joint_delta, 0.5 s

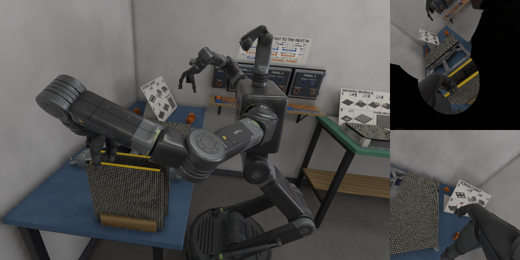R joints 133 71 -96 134 -97 103 -93, 363 -302 328, -1 0 -100, 87 -50 -1, 94, tips 14 -7 124, 24 101 126, 6 102 126, -10 40 66, -22 39 59. L joints 99 59 -69 59 110 -110 -79, 480 446 300, -1 13 -99, -1 99 14, 42, tips 15 -19 124, 24 -75 125, 6 -76 125, -10 -40 66, -21 -39 60. Torso joints 255. Base. Camera 193 888 651, 8 -89 -44, -99 -12 7

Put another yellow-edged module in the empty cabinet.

R500495500500501501504501t500500500m500500500r500500500l500500500 L499500500496499499496501t500500500i500500500m500500500r500500500l500500500 B471396502
